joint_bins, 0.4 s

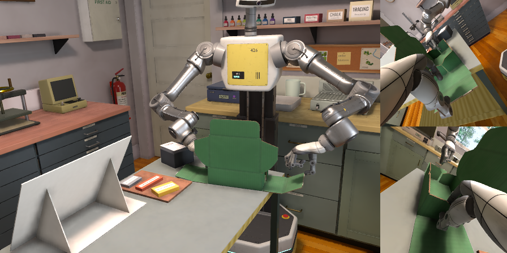R joints 37 35 -51 97 78 -46 -27, 586 -16 29, -4 29 -96, 27 93 27, 0, tips 19 45 122, 19 61 124, 6 49 68, -11 46 59. L joints 29 59 -31 89 110 -68 -74, 584 333 68, 6 -21 -98, -4 98 -21, 27, tips 15 -21 122, 17 -81 123, 7 -47 81, -11 -44 71. Torso joints 802. Base. Camera 1818 476 637, -86 -42 -30, -42 91 -5

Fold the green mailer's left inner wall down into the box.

128 128 128 128 128 128 128 0 128 128 128 128 128 128 128 128 128 128 128 128 131 120 126 107 131 118 118 67 128 128 128 128 128 128 128 128 128 128 128 128 128 128 128 128
